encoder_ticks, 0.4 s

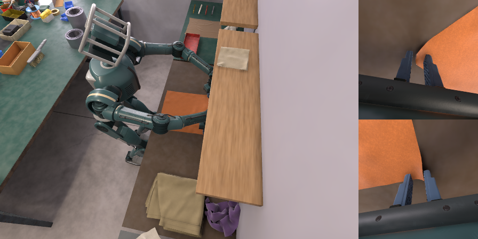R joints 90 11 -113 48 106 -73 -57, 603 -117 800, 0 0 -100, 100 4 0, 22. L joints 81 23 -92 55 87 -81 159, 601 195 799, 0 0 -100, -80 -60 0, 22. Torso joints 326. Base. Camera 531 -738 1929, -9 52 -85, 99 17 0
3070,2168,758,2598,3254,1219,1402,22,2975,2315,996,2670,3039,1131,3855,22,326,0,0,2048

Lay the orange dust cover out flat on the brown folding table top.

3065,2160,761,2577,3255,1216,1391,22,2973,2313,997,2660,3039,1132,3845,22,326,0,0,2048
